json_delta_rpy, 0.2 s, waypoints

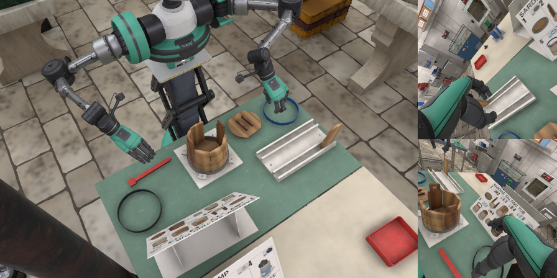R 371 -369 300, -7 15 -99, 91 42 0, 96, tips 15 -12 123, 21 106 124, 4 106 125, -13 107 122, -28 104 102. L 493 160 314, -3 19 -98, -100 -2 3, 35, tips 15 -22 125, 24 -72 125, 6 -72 125, -10 -40 66, -22 -39 60. Base. Camera 1041 -443 1287, -48 26 -84, 53 85 -3

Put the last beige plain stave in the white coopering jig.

{"right": {"position": {"x": 0.2, "y": -0.1, "z": 0.1}, "rotation": {"roll": 0.0, "pitch": -0.1, "yaw": -0.2}, "thumb": {"thumb_x": 0.0, "thumb_y": 0.1, "thumb_z": 0.0}}, "left": {"position": {"x": 34.6, "y": 54.1, "z": -9.2}, "rotation": {"roll": 0.3, "pitch": -0.2, "yaw": 0.1}, "grip": 0.37, "thumb": {"thumb_x": -0.1, "thumb_y": -0.1, "thumb_z": 0.0}, "index": {"index_x": 0.0, "index_y": -0.8, "index_z": 0.0}, "middle": {"middle_x": 0.0, "middle_y": 0.9, "middle_z": 0.0}, "ring": {"ring_x": -0.1, "ring_y": 0.8, "ring_z": -0.8}, "little": {"little_x": 0.2, "little_y": 0.0, "little_z": 0.0}}, "base": {"forward": 0.0, "left": 0.1, "turn_left": 0.0}}
